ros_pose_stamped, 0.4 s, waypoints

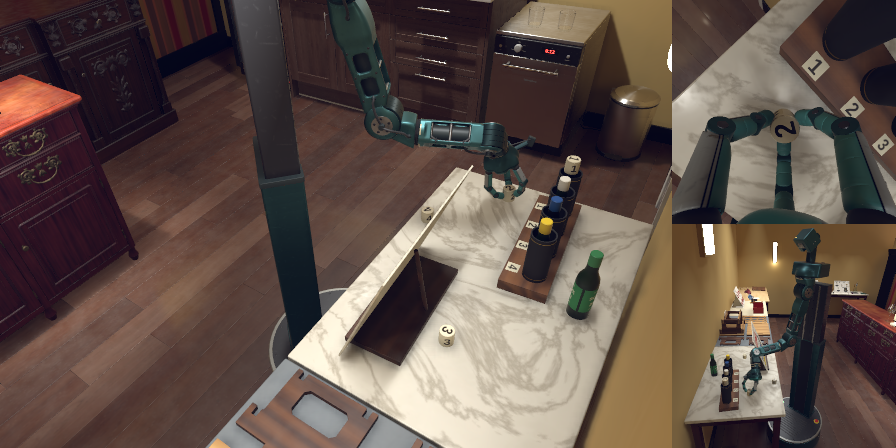R 500 -82 72, 31 -6 -95, -43 -90 -8, 29, tips 0 -22 152, 20 12 152, -20 12 152. Base. Camera -140 -1142 946, 10 76 -64, 98 -19 -7
pose: {position: {x: 0.4999, y: -0.0818, z: 0.0717}, orientation: {x: -0.961, y: 0.226, z: -0.162, w: 0.005}}
gripper: {position: 0.0290}
thumb: {thumb_x: 0.0000, thumb_y: -0.0222, thumb_z: 0.1522}
index: {index_x: 0.0200, index_y: 0.0116, index_z: 0.1518}
middle: {middle_x: -0.0199, middle_y: 0.0115, middle_z: 0.1523}
base: {forward: 0.0000, left: 0.0000, turn_left: 0.000}

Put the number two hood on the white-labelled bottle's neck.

pose: {position: {x: 0.5276, y: -0.1345, z: 0.2183}, orientation: {x: -0.952, y: 0.266, z: -0.151, w: 0.000}}
gripper: {position: 0.0145}
thumb: {thumb_x: 0.0000, thumb_y: -0.0142, thumb_z: 0.1489}
index: {index_x: 0.0094, index_y: 0.0054, index_z: 0.1478}
middle: {middle_x: -0.0091, middle_y: 0.0052, middle_z: 0.1478}
base: {forward: -0.0001, left: 0.0000, turn_left: 0.000}
